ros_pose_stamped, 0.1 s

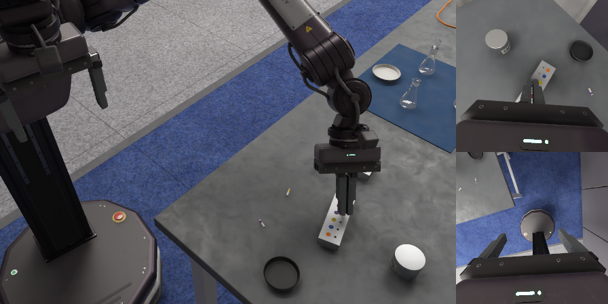R 373 52 294, 0 0 -100, 0 -100 0, 110. L 623 436 43, 48 -31 -82, -54 -84 0, 3. Camera 896 -31 715, -56 40 -72, 58 81 0
right_pose: {position: {x: 0.3727, y: 0.0516, z: 0.2938}, orientation: {x: 1.000, y: 0.000, z: -0.001, w: 0.001}}
right_gripper: {position: 0.1100}
left_pose: {position: {x: 0.6226, y: 0.4356, z: 0.0426}, orientation: {x: 0.915, y: -0.269, z: 0.288, w: 0.086}}
left_gripper: {position: 0.0026}

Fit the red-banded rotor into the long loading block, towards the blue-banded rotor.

right_pose: {position: {x: 0.3725, y: 0.0514, z: 0.2939}, orientation: {x: 1.000, y: 0.000, z: 0.000, w: 0.000}}
left_pose: {position: {x: 0.6219, y: 0.4354, z: 0.0402}, orientation: {x: 0.915, y: -0.269, z: 0.288, w: 0.086}}
left_gripper: {position: 0.0000}
